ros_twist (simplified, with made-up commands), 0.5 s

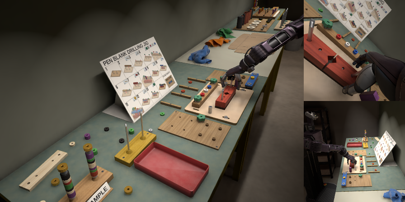R 518 -85 47, 0 0 -100, 96 29 0, 60, tips 12 3 105, 20 76 105, 5 75 105, -8 34 55, -18 33 50. Base. Camera -35 866 588, 67 -54 -51, -65 -76 -5

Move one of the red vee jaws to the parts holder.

twist: {linear: {x: -0.001, y: 0.001, z: -0.010}, angular: {x: 0.00, y: 0.00, z: 0.00}}
gripper: {position: 0.055}
thumb: {thumb_x: 0.000, thumb_y: 0.012, thumb_z: 0.001}
index: {index_x: 0.000, index_y: -0.014, index_z: 0.001}
middle: {middle_x: 0.000, middle_y: -0.012, middle_z: 0.001}
ring: {ring_x: 0.000, ring_y: 0.000, ring_z: 0.000}
little: {little_x: 0.000, little_y: 0.000, little_z: 0.000}
cmd_vel: {linear: {x: 0.000, y: 0.000}, angular: {z: 0.000}}
